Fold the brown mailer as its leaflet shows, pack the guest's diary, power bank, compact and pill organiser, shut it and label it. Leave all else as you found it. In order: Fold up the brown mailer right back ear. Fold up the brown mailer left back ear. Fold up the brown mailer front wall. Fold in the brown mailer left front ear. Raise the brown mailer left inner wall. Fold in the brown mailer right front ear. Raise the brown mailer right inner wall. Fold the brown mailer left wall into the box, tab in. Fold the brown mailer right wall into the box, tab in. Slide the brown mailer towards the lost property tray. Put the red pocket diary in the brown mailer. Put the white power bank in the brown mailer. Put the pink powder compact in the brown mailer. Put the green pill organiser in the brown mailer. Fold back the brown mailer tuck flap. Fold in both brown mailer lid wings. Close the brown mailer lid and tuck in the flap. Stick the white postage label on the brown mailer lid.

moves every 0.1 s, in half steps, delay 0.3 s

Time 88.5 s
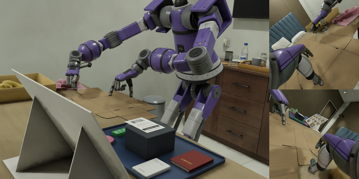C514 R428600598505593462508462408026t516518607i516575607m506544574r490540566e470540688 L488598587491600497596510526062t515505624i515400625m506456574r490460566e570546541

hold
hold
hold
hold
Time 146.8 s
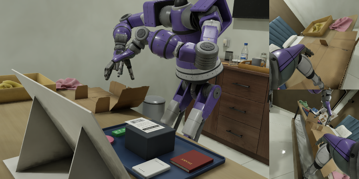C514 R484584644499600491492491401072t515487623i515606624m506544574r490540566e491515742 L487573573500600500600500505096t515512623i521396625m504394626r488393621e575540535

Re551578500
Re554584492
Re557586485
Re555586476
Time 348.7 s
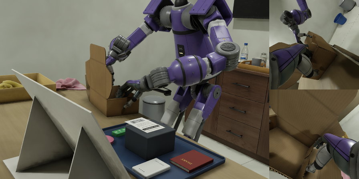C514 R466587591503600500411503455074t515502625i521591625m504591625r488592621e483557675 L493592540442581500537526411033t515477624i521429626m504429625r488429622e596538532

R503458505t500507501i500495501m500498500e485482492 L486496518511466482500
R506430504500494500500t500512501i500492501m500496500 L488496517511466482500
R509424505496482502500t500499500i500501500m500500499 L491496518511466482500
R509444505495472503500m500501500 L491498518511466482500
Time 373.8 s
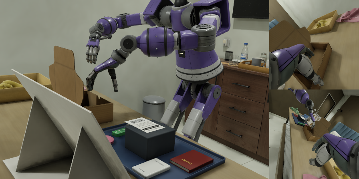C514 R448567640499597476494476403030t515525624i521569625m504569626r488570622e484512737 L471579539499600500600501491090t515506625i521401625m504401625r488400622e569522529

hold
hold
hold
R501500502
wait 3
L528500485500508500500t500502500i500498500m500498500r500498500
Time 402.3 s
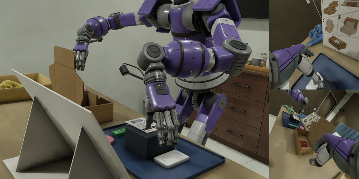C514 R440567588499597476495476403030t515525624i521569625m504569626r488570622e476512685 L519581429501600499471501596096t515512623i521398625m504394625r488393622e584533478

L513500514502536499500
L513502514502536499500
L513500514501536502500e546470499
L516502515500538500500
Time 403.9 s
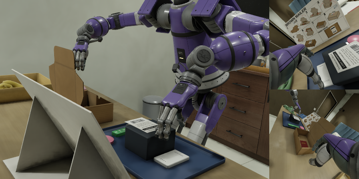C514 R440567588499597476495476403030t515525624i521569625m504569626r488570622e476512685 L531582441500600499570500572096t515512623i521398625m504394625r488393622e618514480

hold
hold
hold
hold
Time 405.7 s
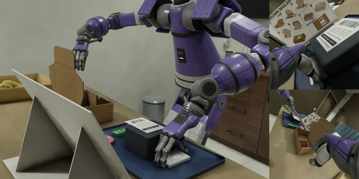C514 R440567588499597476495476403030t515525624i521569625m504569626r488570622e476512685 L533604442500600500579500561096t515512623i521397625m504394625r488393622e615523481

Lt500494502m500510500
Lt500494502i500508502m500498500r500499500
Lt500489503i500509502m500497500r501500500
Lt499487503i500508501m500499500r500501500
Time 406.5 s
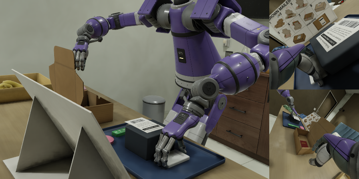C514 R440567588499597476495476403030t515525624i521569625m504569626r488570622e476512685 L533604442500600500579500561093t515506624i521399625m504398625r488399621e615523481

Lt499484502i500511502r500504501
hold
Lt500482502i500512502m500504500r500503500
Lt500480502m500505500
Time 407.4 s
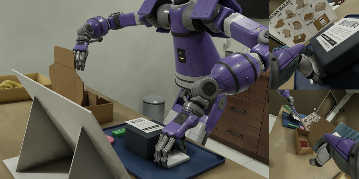C514 R440567588499597476495476403030t515525624i521569625m504569626r488570622e476512685 L533604442500600500579500561091t515505625i521399625m504399625r488400621e615523481

L493394508500506500500
L473418532500516500500
L454450557502528499500
L441478572502536499500
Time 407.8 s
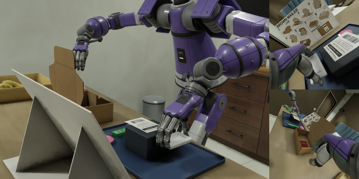C514 R440567588499597476495476403030t515525624i521569625m504569626r488570622e476512685 L534586441500600500579500561091t515505625i521399625m504399625r487400622e619515481

L433496580502540499500
L432504585500540500500e459532488
L432502582500538500500i500514503m501505501
L432502582500538500500
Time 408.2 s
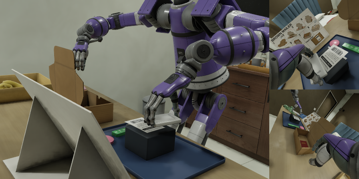C514 R440567588499597476495476403030t515525624i521569625m504569626r488570622e476512685 L524577453500600500590500543091t515505625i521399625m504399625r487400622e618513480

L432502585501540502500
L432502582501540502500
L431502583503540501500
L431502583502540499500
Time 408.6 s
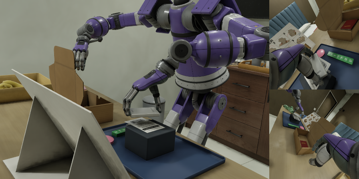C514 R440567588499597476495476403030t515525624i521569625m504569626r488570622e476512685 L510578470500600500599500516091t515505625i521399625m504399626r488400622e609521478

L431502583500540500500
L431502583500538500500
L428504587501540502500e410524511
L427504585501538502500e406518517
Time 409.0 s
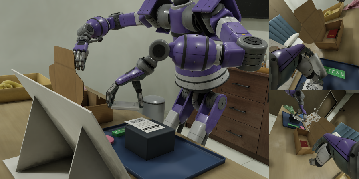C514 R440567588499597476495476403030t515525624i521569625m504569626r488570622e476512685 L495578488500600500599500487091t515505625i521399625m504399626r488400622e595529477

L425504586500540500500e401516524
L425504586500538500500e399516530
L423504587500540500500e398512537
L423504587501540502500e397506544
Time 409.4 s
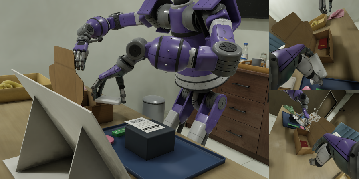C514 R440567588499597476495476403030t515525624i521569625m504569626r488570622e476512685 L480579505500600500592500460091t515505625i521399625m504399626r488400622e577535480

L424502584501538502500
L423504587501538502500
L429504580498536501500
L441502567498530501500
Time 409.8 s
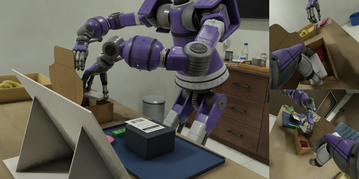C514 R440567588499597476495476403030t515525624i521569625m504569626r488570622e476512685 L464580523500600500576500435091t515505625i521399625m504399626r488400622e555537487

L462500542500520500500
L481500520
L495500504501502502500
hold
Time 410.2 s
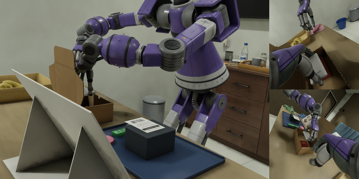C514 R440567588499597476495476403030t515525624i521569625m504569626r488570622e476512685 L451581538501600500559500419091t515505625i521399625m504399626r488400622e536536500

hold
hold
hold
hold
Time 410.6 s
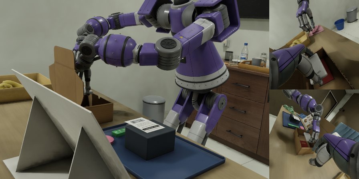C514 R440567588499597476495476403030t515525624i521569625m504569626r488570622e476512685 L450581540500600500557500418091t515505625i521399625m504399626r488400622e533535503

L495530494
L489562492
L490584493499502498500
L495580498
L500564500498500501500
L502544499t499485502i500511502m500503500r500503501
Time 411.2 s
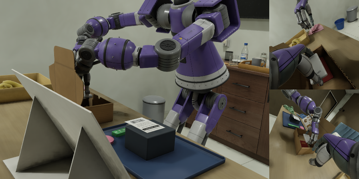C514 R440567588499597476495476403030t515525624i521569625m504569626r488570622e476512685 L449587539500600501557500418091t515505625i521399625m504399626r488400622e532538505

L502524499t500495501i500504501m500501500r500501500
L500508500t500501500i500499500m500499500r500499500
Li500498500m500498500r500498500
Lt500501500i500498500m500497501r500498500
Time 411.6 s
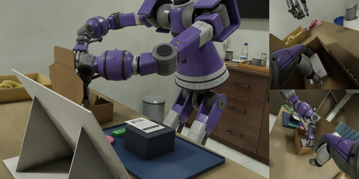C514 R440567588499597476495476403030t515525624i521569625m504569626r488570622e476512685 L448601538500600500557500418091t515505625i521399625m504399626r488400622e531542510

Lt500501500i500498500m500496501r500497500
Lt500502499i500498499r500496500
Lm500496500r500497500
Lt500501500m500496500
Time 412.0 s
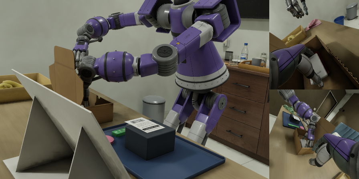C514 R440567588499597476495476403030t515525624i521569625m504569626r488570622e476512685 L448601538500600500557500418096t515508624i521396625m505399626r488398622e531543511

hold
Lm500496499
hold
hold
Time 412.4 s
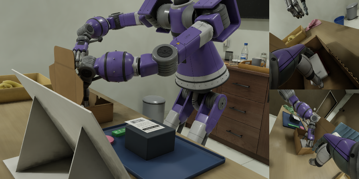C514 R440567588499597476495476403030t515525624i521569625m504569626r488570622e476512685 L448601538499600500557500418096t514510623i521395624m505397626r487394622e531543510

Lm499499500
hold
hold
Lm500501501
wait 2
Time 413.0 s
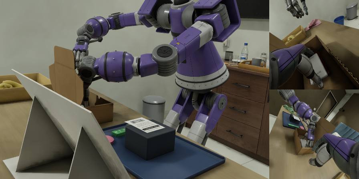C514 R440567588499597476495476403030t515525624i521569625m504569626r488570622e476512685 L448601538500600500557500418096t514510624i521395624m504394626r487394622e531543511

Lm500501501
Lm500502500
hold
Lm500502500
hold
hold
Lm500503501
hold
hold
Lm500503501
Lm500504501
hold
hold
hold
hold
Lm501504501
hold
hold
hold
Lm500504500
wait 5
Lm500502501
hold
hold
hold
Lm500501501
hold
hold
Lm499501500
hold
Lm499500500
hold
hold
hold
hold
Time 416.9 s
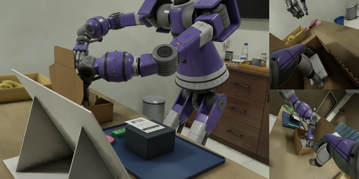C514 R440567588499597476495476403030t515525624i521569625m504569626r488570622e476512685 L448601538499600500557500418096t515510624i521395624m504396626r487394622e531543511

hold
L503468501
L504432500t500496501i500507501m500501499r500502500e505472469
L510404493t500493501i500509502m500503499r500504500e508462456
L521404484i500507501e517464452
L541432456502496499500m500504500r500504500e542480443
L560468426502494499500m500505500r500504500
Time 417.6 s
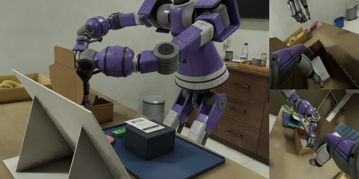C514 R440567588499597476495476403030t515525624i521569625m504569626r488570622e476512685 L448592538500600499557500418095t515508624i521399625m504397626r488396622e532540508

L572496409501492497500t500499500i500501500m500501500r500504500
L575500405500492500500t501491501i500505501m500501500
L573500406500494500500t500499500i500501500m500501500
L571500407499494498500t500493501i500504500m500504500
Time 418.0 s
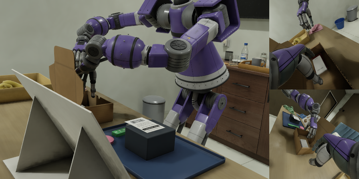C514 R440567588499597475495475403030t515525624i521569625m504569626r488570622e476512685 L458581528500600500559500419085t515503625i521404626m504402625r488401622e540536496

L570500410501494497500t500505499i500497499m500501500
L571500405502492499500e574486465
L563500402502492499500t500505499e564482472
L549500398499492498500e544482482
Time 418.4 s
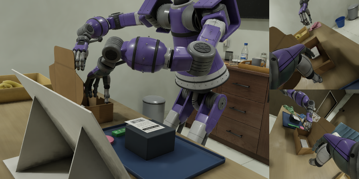C514 R440567588499597475495475403030t515525624i521569625m504569626r488570622e476512685 L473581509500600499563499422076t515497625i521408626m504404625r488403622e557536486

L521498393499490498500e511484490
L498498391499490498500e481482498
L480496410500492500500
L475496432500494500500
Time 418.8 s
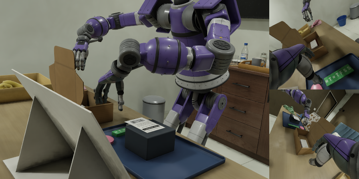C514 R440567588499597476495475403030t515525624i521569625m504569626r488570622e476512685 L485581488500600500568500426084t515502624i521404625m504404625r488403622e570533480

L483498464
L491498486
hold
hold
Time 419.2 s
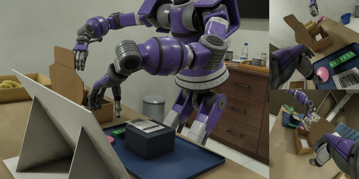C514 R440567588499597476495476403030t515525624i521569625m504569626r488570622e476512685 L481580471500600501572501430084t515502624i521404625m504404625r488403622e564530481

hold
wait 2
L500536500
L499570498
L499592498500502500500
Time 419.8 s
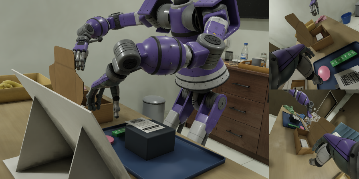C514 R440567588499597476495476403030t515525624i521569625m504569626r488570622e476512685 L481580470500600500572500430084t515502624i521404625m504404625r488403622e562529481

L499588498498502501500
L500580500498502501500
L500560500
L500532500
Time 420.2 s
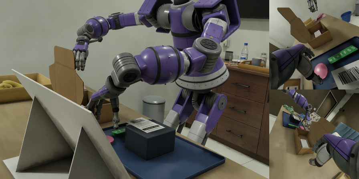C514 R440567588499597476495476403030t515525624i521569625m504569626r488570622e476512685 L481591470500600500571500430084t515502624i521404625m504404625r488403622e559534484

L500512500
hold
hold
Lt500498500i500504500m500503500r500502500
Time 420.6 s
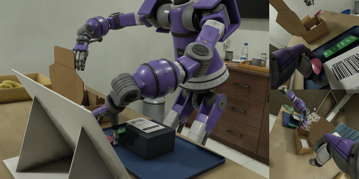C514 R440567588499597476495476403030t515525624i521569625m504569626r488570622e476512685 L481604470500600500571500429084t515502624i521404625m504404625r488403622e555538488

Lt500492500i500510500m500508500r500507500
Lt500488500i500513500m500512500r500511500
Lt500489500i500506500m500512500r500511500
Lt500496500i500506500m500505500r500509500
Lt500502500i500501500
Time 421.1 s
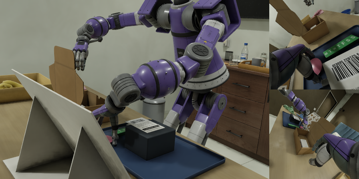C514 R440567588499597476495476403030t515525624i521569625m504569626r488570622e476512685 L481604470499600500571500429073t515497625i521411625m504408625r488408622e555538488

Lt500494500i500505500m500502500r500504500
Lt501484499i499508500m500504500
Lt501477497i499512499m500506499
Lm500507499
